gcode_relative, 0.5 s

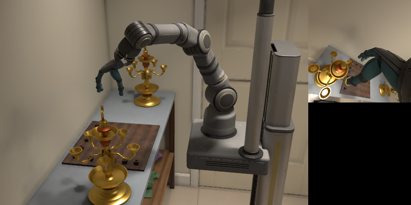R 413 312 425, 0 0 -100, 95 -31 0, 69, tips 13 -1 104, 20 81 106, 5 81 105. Base. Camera 76 1316 857, 17 -89 -42, -98 -18 -2

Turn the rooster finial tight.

G91 G1 X-0.6 Y-0.3 Z1.1 A0.0 B0.0 C0.0 S69.9
